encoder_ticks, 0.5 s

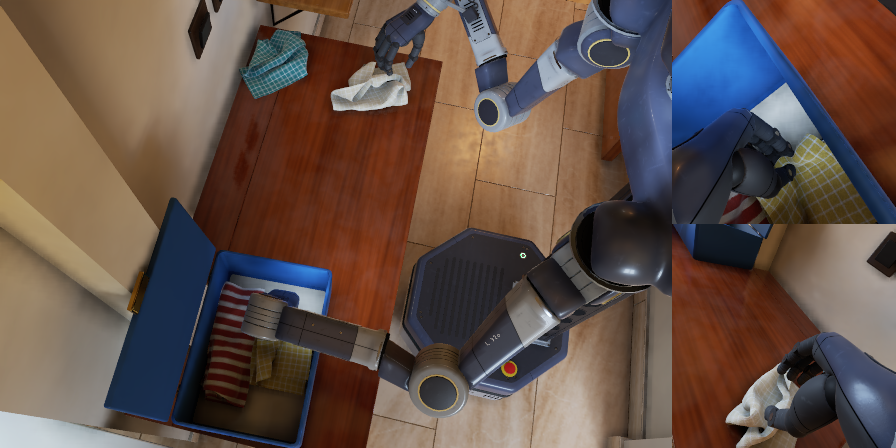R joints 8 25 41 95 36 -115 -67, 431 -297 116, 1 25 -97, 75 63 17, 40, tips 15 19 125, 21 74 125, 4 74 125, -12 75 121, -27 77 109. L joints 44 58 -69 52 68 -84 -84, 535 333 27, -3 37 -93, -5 93 37, 0, tips 15 -41 123, 22 -55 126, 4 -55 125, -14 -56 122, -29 -57 110. Torso joints 620. Base. Camera 401 558 1233, 7 -37 -93, -97 -23 2
2140,2329,2512,3124,2455,736,1280,40,15,19,125,21,74,125,4,74,125,-12,75,121,-27,77,109,2549,2711,1262,2642,2821,1096,1088,0,15,-41,123,22,-55,126,4,-55,125,-14,-56,122,-29,-57,110,620,0,0,2048

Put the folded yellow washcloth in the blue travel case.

2140,2330,2512,3124,2455,735,1281,40,15,19,125,21,74,125,4,74,125,-12,75,121,-27,77,109,2555,2704,1285,2612,2897,1096,1035,34,15,-24,124,21,-74,124,4,-72,125,-13,-70,122,-28,-72,109,619,0,0,2048
